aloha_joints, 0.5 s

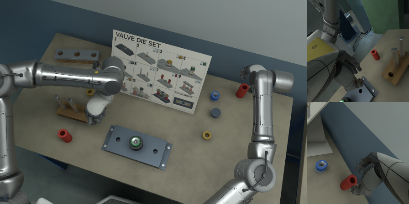R joints 70 56 -48 55 88 -65 -18, 826 -449 108, 0 0 -100, 90 44 0, 49, tips 13 18 134, 26 83 136, 7 83 135, -11 43 71. L joints 113 46 -92 103 144 -101 -129, 496 109 180, 0 0 -100, 92 -39 0, 25, tips 15 -31 134, 25 -71 135, 7 -72 135, -11 -43 71. Torso joints 666. Base. Camera 174 -203 1157, 40 11 -91, 26 -97 -1
[1.967, 0.796, -1.609, 1.796, 2.518, -1.756, -2.250, 0.24, 0.015, -0.031, 0.134, 0.025, -0.071, 0.135, 0.007, -0.072, 0.135, -0.011, -0.043, 0.071, 1.226, 0.982, -0.836, 0.952, 1.540, -1.142, -0.313, 0.47, 0.013, 0.018, 0.134, 0.026, 0.083, 0.136, 0.007, 0.083, 0.135, -0.011, 0.043, 0.071, 0.666, 0.000, 0.000, 0.000]

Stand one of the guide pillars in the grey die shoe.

[1.959, 0.975, -1.684, 1.750, 2.586, -1.714, -2.110, 0.28, 0.015, -0.028, 0.134, 0.025, -0.073, 0.135, 0.007, -0.073, 0.135, -0.011, -0.043, 0.072, 1.227, 0.982, -0.836, 0.951, 1.540, -1.143, -0.314, 0.47, 0.013, 0.018, 0.134, 0.026, 0.083, 0.136, 0.007, 0.083, 0.135, -0.011, 0.043, 0.071, 0.665, 0.000, 0.000, 0.000]
